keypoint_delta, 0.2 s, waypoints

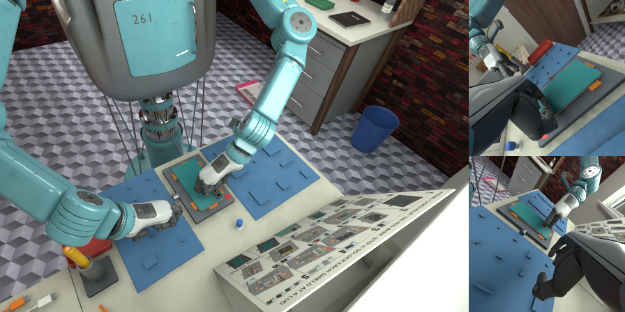R -125 584 245, 0 100 0, 86 0 51, 25, tips 16 19 106, 17 74 107, 7 44 74. L -7 615 377, 0 100 0, 82 0 57, 4, tips 18 -33 106, 18 -60 108, 7 -44 69. Base. Camera 641, 7 77 63, 100 -9 0

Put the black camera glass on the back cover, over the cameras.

R500500500496500498504500502t500500500i499500500m500500500 L500501500497500497504500503t500499499i501503499m500500500
